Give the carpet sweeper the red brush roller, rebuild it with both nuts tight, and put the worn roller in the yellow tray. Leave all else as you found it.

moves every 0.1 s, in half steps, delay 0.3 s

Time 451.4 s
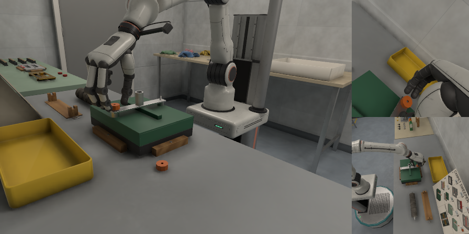C521 R458553412500600500445500416042t521534677i534598678m509598678r486557594l469556584e538465518

R498496501497450497500
R498498501499442498500
R500498500499434498500
R498498501499430498500
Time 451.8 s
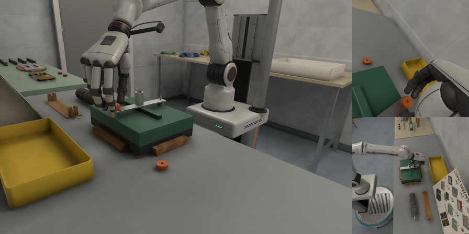C521 R458552411500600500475500403042t521534677i534598678m509598678r486557594l469556584e534467516

R498498501500426497500
R498500501500424497500
R500502500500422497500
R500500500502430496500
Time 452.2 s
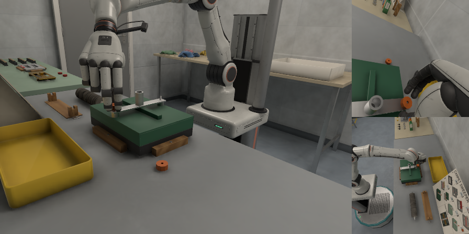C521 R458552411500600499523499403042t521534677i534598678m509598678r486557594l469556584e523473509

R500500500503444497500
R502500499503450497500
R503500500503450497500
R501502502503456497500
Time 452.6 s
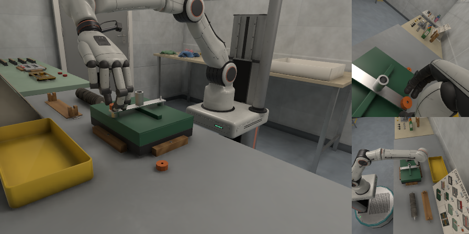C521 R457552411500600498571499430042t521534677i534598678m509598678r486557594l469556584e509486498

R501502502503476497500
hold
hold
hold
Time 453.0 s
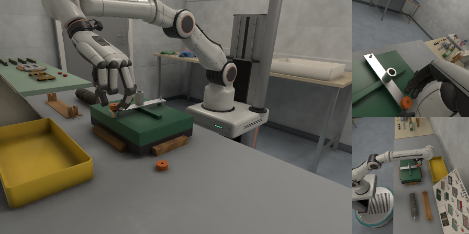C521 R457552411501600499592499460042t521534677i534598678m509598678r486557594l469556584e501500489

R501500502500500500500
Rt500501500i500498500m500499500
Rt500505500i500494500m500495500
hold
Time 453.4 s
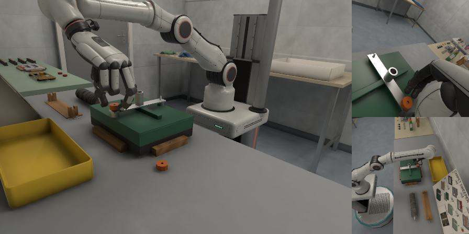C521 R458553411501600500593499463042t521534677i534598678m509598678r486557594l469556584e500503487

Rt500505500i500494500m500495500
Rt500504500i500494500m500495500
Rt500504500i500494500m500495500
Rt500504500i500499500m500495500
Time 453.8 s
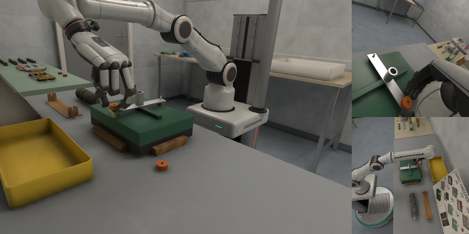C521 R458553411501600500593499463034t522538677i534593678m509594678r486557594l469556584e500503487

Rt500504500m500495500
Rt499500500m500495500
Rt500501499i500497499m500500499
Rt500506498i499494498m500498498r500500498l501500499
